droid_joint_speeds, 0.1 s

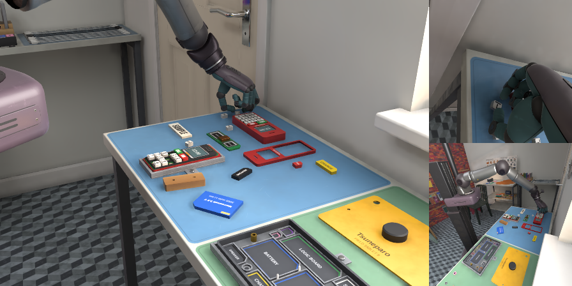R joints 10 79 29 56 97 -55 -72, 732 -53 6, 0 0 -100, 51 -86 0, 7, tips 18 32 106, 18 62 108, 7 44 74, -10 40 66, -22 39 59. Torso joints 747. Base. Camera -260 -647 450, 76 51 -41, 56 -83 0

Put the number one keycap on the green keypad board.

[0.00, 0.01, 0.00, -0.01, 0.00, 0.00, 0.00, 0.93, 0.000, 0.000, 0.000, 0.000, 0.000, 0.000, 0.000, 0.000, 0.000, 0.000, 0.000, 0.000, 0.000, 0.000, 0.000, 0.000, 0.000, 0.000, 0.00]
